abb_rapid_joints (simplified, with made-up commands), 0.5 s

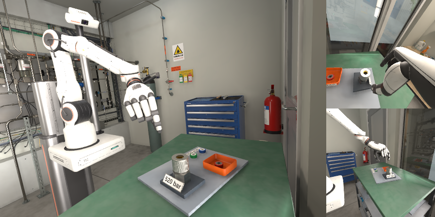R joints -22 -12 136 -78 49 104, 548 54 219, 30 4 -95, 69 -70 19, 52, tips 21 16 176, 22 117 178, 9 61 105, -14 57 94, -31 56 84. Torso joints 540. Base. Camera 915 -379 364, -60 79 -14, 80 59 -10
MoveAbsJ [-21.7,-11.7,135.5,-77.6,48.8,103.7], v10, fine, tool0;
g_MoveTo 52.2;
Set_thumb [21.3,15.7,176.3];
Set_index [21.5,117.2,178.2];
Set_middle [9.1,61.4,104.8];
Set_ring [-13.9,57.4,93.7];
Set_little [-30.7,55.9,84.1];
Set_torso [540.0];
Set_base [0.0,0.0,0.0];

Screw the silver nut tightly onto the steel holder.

Stop;
